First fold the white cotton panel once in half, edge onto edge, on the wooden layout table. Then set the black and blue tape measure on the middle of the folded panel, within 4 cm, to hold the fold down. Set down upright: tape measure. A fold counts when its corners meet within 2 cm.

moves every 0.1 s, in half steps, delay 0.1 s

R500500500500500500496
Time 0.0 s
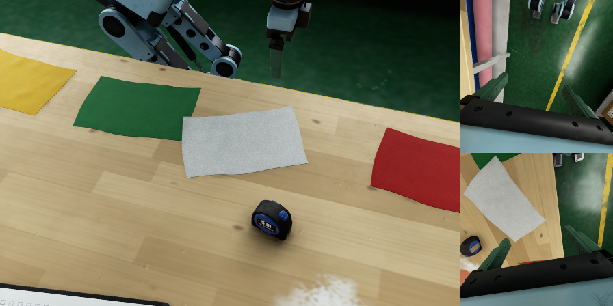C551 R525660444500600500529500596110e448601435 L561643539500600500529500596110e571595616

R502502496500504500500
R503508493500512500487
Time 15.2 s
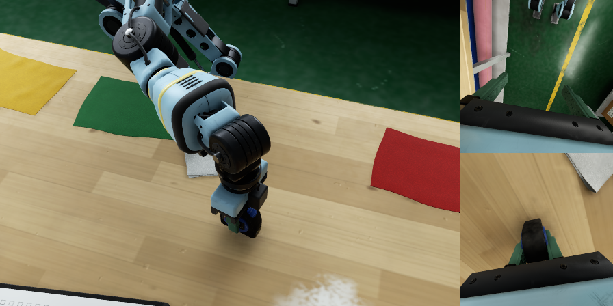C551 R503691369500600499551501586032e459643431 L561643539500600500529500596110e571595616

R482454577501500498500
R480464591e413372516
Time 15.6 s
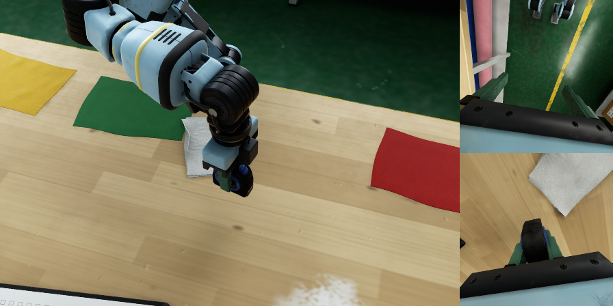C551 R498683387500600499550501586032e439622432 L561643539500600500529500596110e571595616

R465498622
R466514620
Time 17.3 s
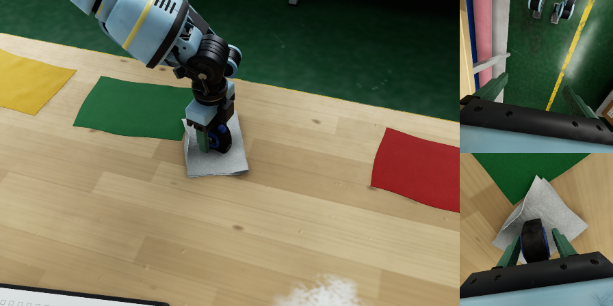C551 R489698422500600500551500586062e426601441 L561643539500600500529500596110e571595616

R500486500
R500470500
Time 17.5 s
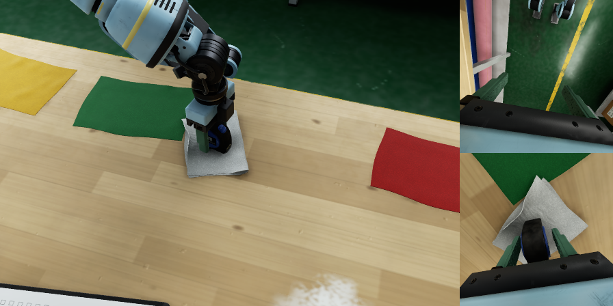C551 R489697422500600500551500586062e426601441 L561643539500600500529500596110e571595616

R500450500
R500434504500500500504
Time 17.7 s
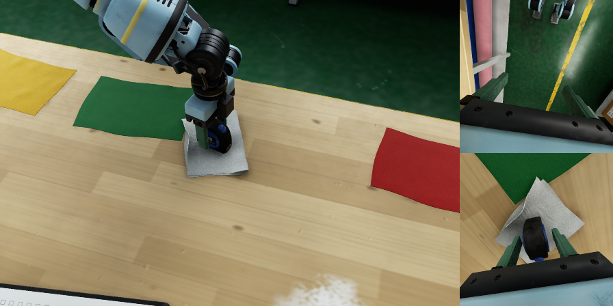C551 R489693422500600500551500586062e425599442 L561643539500600500529500596110e571595616

R497424514
R493424523500500500506
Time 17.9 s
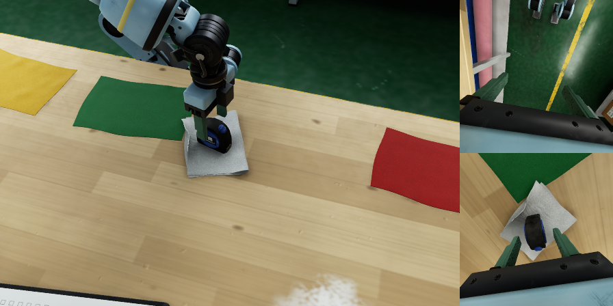C551 R489685423500600500551500586066e424596444 L561643539500600500529500596110e571595616

R490430535
R489442539500500500503
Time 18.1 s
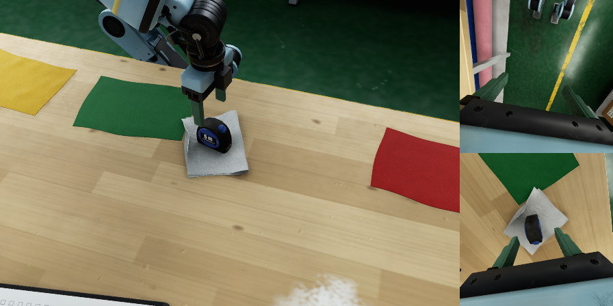C551 R488677426500600500551500586072e421592448 L561643539500600500529500596110e571595616

R492460531e478486523
R494476521
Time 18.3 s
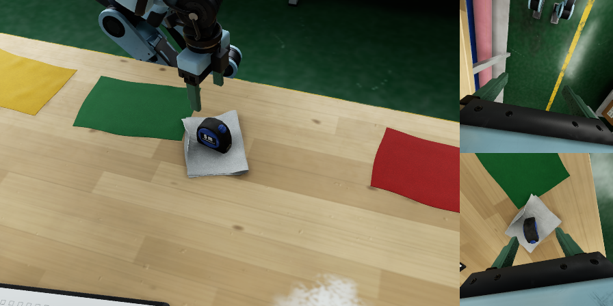C551 R486670431500600500551500586075e417588453 L561643539500600500529500596110e571595616

R496490509
hold
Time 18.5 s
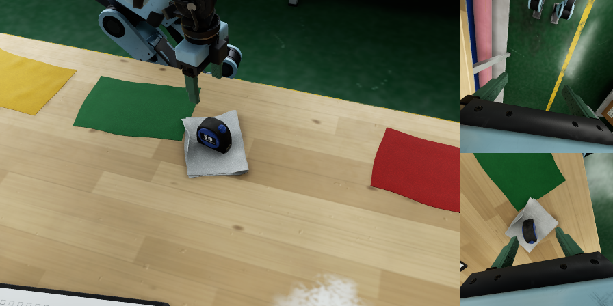C551 R486669432500600500551500586075e416588454 L561643539500600500529500596110e571595616

hold
hold
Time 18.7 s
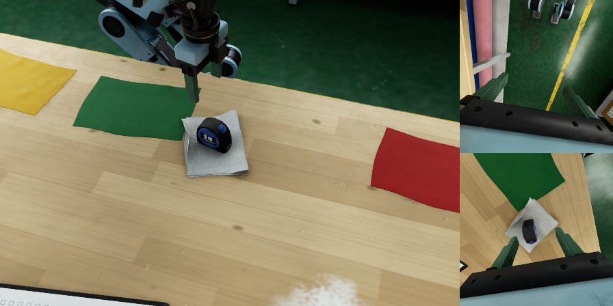C551 R486669432500600500551500586075e416588454 L561643539500600500529500596110e571595616

hold
hold
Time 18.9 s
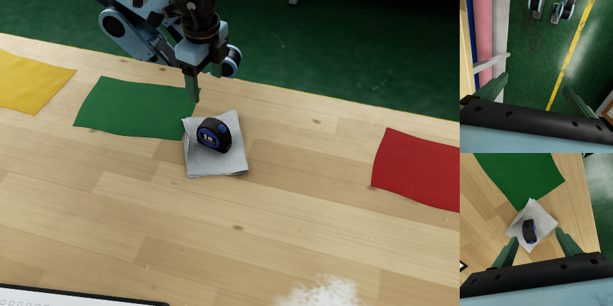C551 R486669432500600500551500586075e416588454 L561643539500600500529500596110e571595616

hold
hold
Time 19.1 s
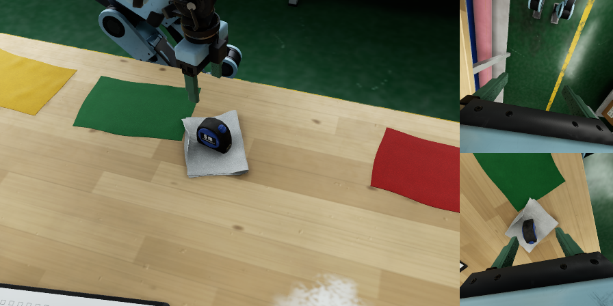C551 R486669432500600500551500586075e416588454 L561643539500600500529500596110e571595616

hold
hold
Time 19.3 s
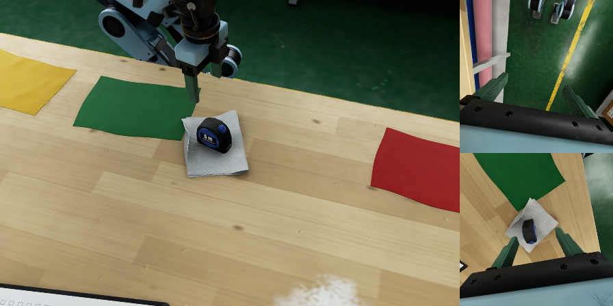C551 R486669432500600500551500586075e416588454 L561643539500600500529500596110e571595616

done
